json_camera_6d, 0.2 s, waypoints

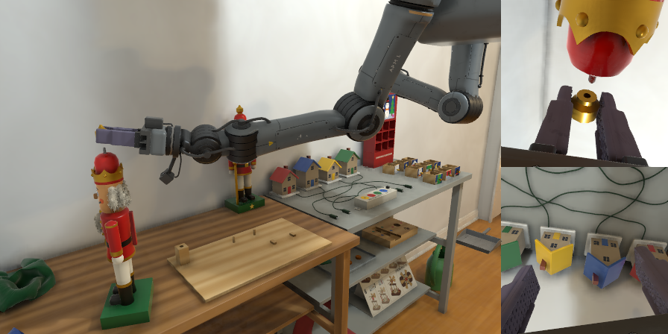R 422 -178 1367, -12 87 48, -59 33 -74, 94. L -299 -66 691, -97 -8 -24, 21 25 -94, 26. Base. Camera 520, -5 -96 -27
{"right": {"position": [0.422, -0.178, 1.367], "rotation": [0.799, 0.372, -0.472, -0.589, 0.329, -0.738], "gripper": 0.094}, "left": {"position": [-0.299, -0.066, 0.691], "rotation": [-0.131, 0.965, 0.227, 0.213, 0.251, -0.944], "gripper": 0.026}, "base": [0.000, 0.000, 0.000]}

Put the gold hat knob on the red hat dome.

{"right": {"position": [0.422, -0.178, 1.367], "rotation": [0.799, 0.371, -0.472, -0.589, 0.329, -0.738], "gripper": 0.094}, "left": {"position": [-0.299, -0.059, 0.693], "rotation": [-0.135, 0.966, 0.222, 0.215, 0.248, -0.945], "gripper": 0.000}, "base": [0.000, 0.000, 0.000]}
